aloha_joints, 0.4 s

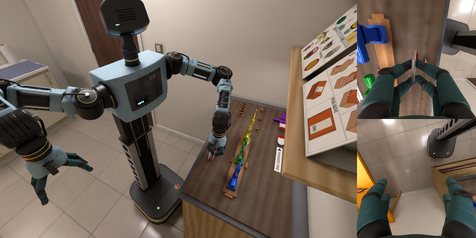R joints 64 135 -49 135 -62 92 98, 224 -431 1269, 0 0 -100, 0 100 0, 112, tips 19 -66 131, 19 66 131, -19 66 131, -19 -66 131. L joints 70 40 -90 103 72 -81 77, 438 131 1016, 0 0 -100, -98 -22 0, 0, tips 19 3 129, 19 -9 130, -19 -4 130, -19 5 131. Torso joints 883. Base. Camera 661 -387 1725, -51 55 -66, 76 65 -3
[1.222, 0.701, -1.573, 1.806, 1.251, -1.411, 1.351, 0.00, 0.019, 0.003, 0.129, 0.019, -0.009, 0.130, -0.019, -0.004, 0.130, -0.019, 0.005, 0.131, 1.121, 2.349, -0.851, 2.360, -1.078, 1.608, 1.705, 1.00, 0.019, -0.066, 0.131, 0.019, 0.066, 0.131, -0.019, 0.066, 0.131, -0.019, -0.066, 0.131, 0.883, 0.000, 0.000, 0.000]

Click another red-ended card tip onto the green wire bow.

[1.380, 0.829, -1.460, 1.783, 1.436, -1.568, 1.166, 0.00, 0.019, -0.023, 0.111, 0.019, 0.029, 0.099, -0.019, 0.033, 0.098, -0.019, -0.034, 0.097, 1.121, 2.350, -0.854, 2.362, -1.080, 1.606, 1.704, 1.00, 0.019, -0.066, 0.131, 0.019, 0.066, 0.131, -0.019, 0.066, 0.131, -0.019, -0.066, 0.131, 0.884, 0.000, 0.000, 0.000]
